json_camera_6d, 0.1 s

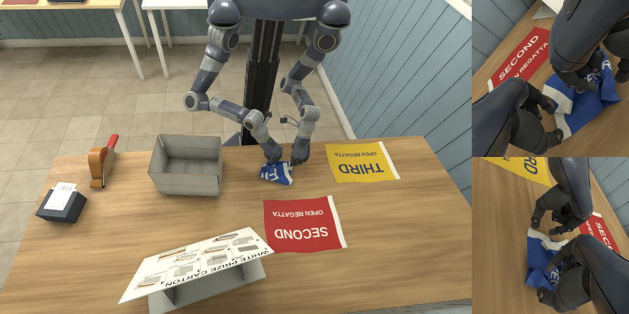R 167 5 1073, -4 54 84, 84 47 -26, 14, tips 15 25 124, 16 66 125, 6 43 74, -10 40 66, -21 39 59. L 265 18 1070, -4 54 84, 21 -82 53, 13, tips 15 -27 124, 16 -67 126, 6 -43 74, -10 -40 66, -21 -39 59. Base. Camera 1745, 3 -54 -84
{"right": {"position": [0.167, 0.005, 1.073], "rotation": [0.534, -0.698, 0.477, 0.845, 0.465, -0.264], "gripper": 0.014, "thumb": [0.015, 0.025, 0.124], "index": [0.016, 0.066, 0.125], "middle": [0.006, 0.043, 0.074], "ring": [-0.010, 0.040, 0.066], "little": [-0.021, 0.039, 0.059]}, "left": {"position": [0.265, 0.018, 1.070], "rotation": [-0.976, -0.199, 0.085, 0.213, -0.821, 0.530], "gripper": 0.013, "thumb": [0.015, -0.027, 0.124], "index": [0.016, -0.067, 0.126], "middle": [0.006, -0.043, 0.074], "ring": [-0.010, -0.040, 0.066], "little": [-0.021, -0.039, 0.059]}, "base": [0.000, 0.000, 0.000]}

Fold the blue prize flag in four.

{"right": {"position": [0.168, 0.005, 1.074], "rotation": [0.534, -0.699, 0.475, 0.845, 0.465, -0.265], "gripper": 0.011, "thumb": [0.015, 0.028, 0.124], "index": [0.016, 0.065, 0.125], "middle": [0.006, 0.044, 0.074], "ring": [-0.010, 0.040, 0.066], "little": [-0.021, 0.039, 0.059]}, "left": {"position": [0.265, 0.018, 1.070], "rotation": [-0.978, -0.194, 0.079, 0.205, -0.822, 0.531], "gripper": 0.013, "thumb": [0.015, -0.027, 0.125], "index": [0.015, -0.066, 0.126], "middle": [0.006, -0.043, 0.074], "ring": [-0.010, -0.040, 0.067], "little": [-0.021, -0.039, 0.059]}, "base": [0.000, 0.000, 0.000]}
